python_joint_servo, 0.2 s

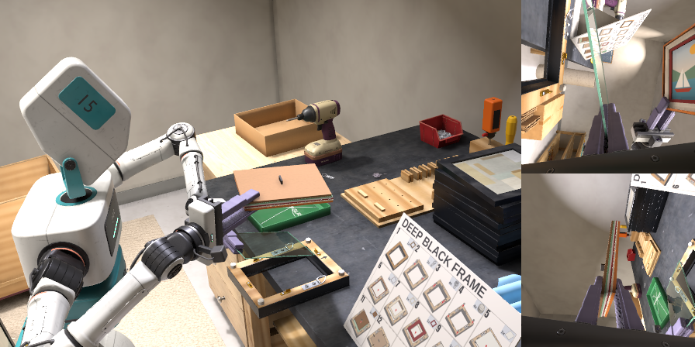R joints 139 88 -110 115 -43 30 -113, 498 -250 1243, 70 71 -1, -7 6 -100, 21. L joints 102 30 -111 118 132 27 69, 454 -145 1063, 35 -93 5, 26 15 95, 2. Torso joints 269. Base. Camera 456 -1387 1872, 5 89 -45, 99 -10 -8
right.servo_j([2.425, 1.539, -1.911, 2.005, -0.756, 0.528, -1.977])
right.gripper.move(0.021)
left.servo_j([1.775, 0.520, -1.938, 2.064, 2.306, 0.467, 1.211])
left.gripper.move(0.002)
torso.move(0.269)
base.move(0.000, 0.000, 0.000)

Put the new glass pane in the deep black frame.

right.servo_j([2.423, 1.542, -1.912, 2.010, -0.749, 0.518, -1.986])
right.gripper.move(0.000)
left.servo_j([1.600, 0.468, -1.888, 2.023, 2.175, 0.629, 1.213])
left.gripper.move(0.000)
